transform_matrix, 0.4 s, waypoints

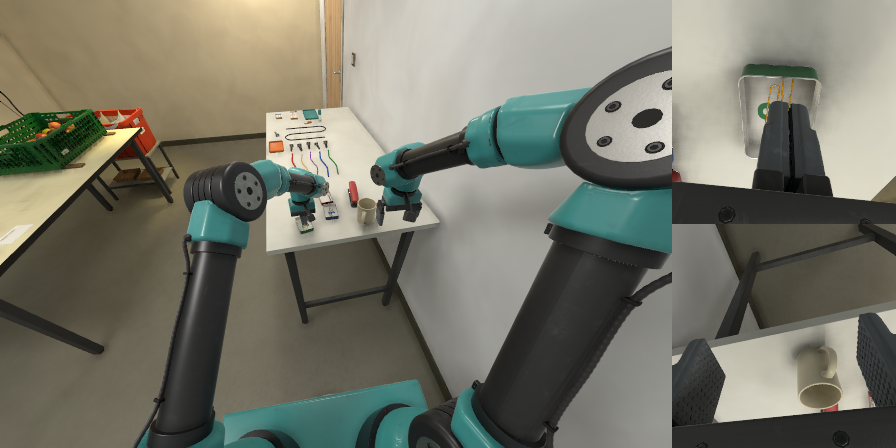R 527 -270 216, 0 0 -100, 0 100 0, 94. L 729 20 56, 0 0 -100, -12 99 0, 1. Camera 51 -12 685, 71 -10 -70, -15 -99 0
right matrix: -1.000 0.000 0.000 0.527 0.000 1.000 0.000 -0.270 0.000 0.000 -1.000 0.216; gripper: 0.094
left matrix: -0.993 -0.121 -0.001 0.729 -0.121 0.993 -0.002 0.020 0.002 -0.002 -1.000 0.056; gripper: 0.001

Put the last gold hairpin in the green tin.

left matrix: -0.991 -0.131 -0.002 0.734 -0.131 0.991 -0.002 0.019 0.002 -0.002 -1.000 0.026; gripper: 0.000
